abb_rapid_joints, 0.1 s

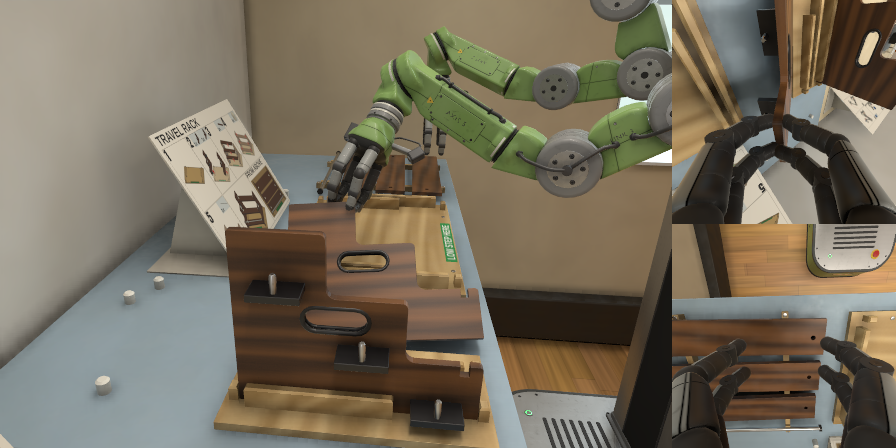R joints 30 -25 90 46 124 143 4, 423 -398 132, 0 0 -100, 0 100 0, 82, tips 18 -49 147, 18 49 147, -18 49 147, -18 -49 147. L joints -20 10 33 76 91 127 35, 604 188 174, 39 59 -71, 8 75 66, 3, tips 19 3 145, 18 -16 145, -18 -12 146, -18 -4 141. Torso joints 675. Base. Camera 515 979 458, 11 -92 -38, -99 -12 0
T_ROB_R: MoveAbsJ [30.3,-25.0,90.0,45.8,123.8,143.3,3.6], vmax, fine, tool0;
T_ROB_R: g_MoveTo 81.9;
T_ROB_R: Set_thumb [18.4,-49.3,146.8];
T_ROB_R: Set_index [18.4,48.6,146.9];
T_ROB_R: Set_middle [-18.4,48.6,146.9];
T_ROB_R: Set_ring [-18.4,-48.9,147.0];
T_ROB_L: MoveAbsJ [-19.9,9.6,33.3,76.2,90.7,127.2,35.5], vmax, fine, tool0;
T_ROB_L: g_MoveTo 3.4;
T_ROB_L: Set_thumb [18.7,3.3,145.0];
T_ROB_L: Set_index [18.4,-16.1,145.3];
T_ROB_L: Set_middle [-18.4,-11.9,145.8];
T_ROB_L: Set_ring [-18.4,-3.7,140.9];
Set_torso [675.4];
Set_base [0.0,0.0,0.0];

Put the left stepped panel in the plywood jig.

T_ROB_R: MoveAbsJ [30.1,-25.0,90.0,45.8,123.7,143.3,3.7], vmax, fine, tool0;
T_ROB_R: g_MoveTo 82.2;
T_ROB_R: Set_thumb [18.4,-48.8,147.2];
T_ROB_R: Set_index [18.4,48.5,146.9];
T_ROB_R: Set_middle [-18.4,48.5,146.9];
T_ROB_R: Set_ring [-18.4,-49.5,146.9];
T_ROB_L: MoveAbsJ [-12.2,7.9,37.2,81.0,99.0,130.8,29.8], vmax, fine, tool0;
T_ROB_L: g_MoveTo 0.0;
T_ROB_L: Set_thumb [18.5,-26.1,124.4];
T_ROB_L: Set_index [18.4,24.4,119.6];
T_ROB_L: Set_middle [-18.4,30.8,115.0];
T_ROB_L: Set_ring [-18.4,-32.9,116.9];
Set_base [0.1,0.1,0.0];
